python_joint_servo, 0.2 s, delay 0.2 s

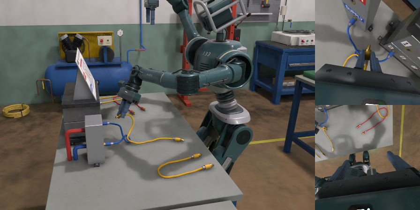R joints -14 147 52 81 146 -113 38, 347 -231 1368, 0 0 -100, 0 -100 0, 110. L joints 90 31 -94 95 60 -87 93, 567 158 988, 45 22 -87, 45 -89 1, 16. Torso joints 412. Base. Camera 688 1404 1517, -21 -91 -36, -97 23 1
right.servo_j([-0.243, 2.559, 0.901, 1.418, 2.540, -1.971, 0.659])
right.gripper.move(0.110)
left.servo_j([1.579, 0.547, -1.640, 1.665, 1.051, -1.517, 1.622])
left.gripper.move(0.016)
torso.move(0.412)
base.move(0.000, 0.000, 0.000)

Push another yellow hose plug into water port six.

right.servo_j([-0.243, 2.562, 0.903, 1.410, 2.542, -1.976, 0.657])
left.servo_j([1.545, 0.315, -1.661, 1.532, 1.036, -1.369, 1.439])
left.gripper.move(0.008)
torso.move(0.410)
